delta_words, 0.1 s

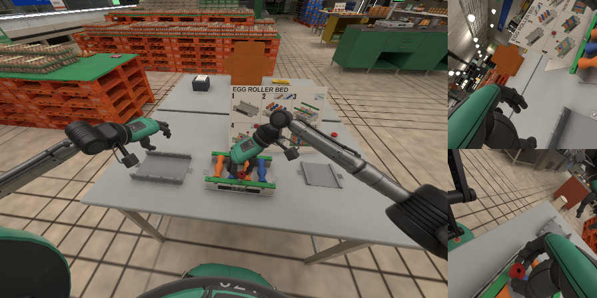R 57 429 298, 1 100 -1, -98 1 -21, 20, tips 15 28 125, 23 64 126, 6 62 125, -10 43 56, -22 41 51. L -236 368 399, -2 91 42, -61 32 -72, 49, tips 15 -15 124, 24 -78 125, 6 -79 125, -10 -41 66, -21 -39 60. Base. Camera 541, -1 72 70, 100 1 0

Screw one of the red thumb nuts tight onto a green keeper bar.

R left 4 down 10 near 1 ccw 2 close 15t503519495i498487496m500494498r500500500l501499501 L right 0 open 1t500500500i500501500m500500500r500500500l500500499 B500500500
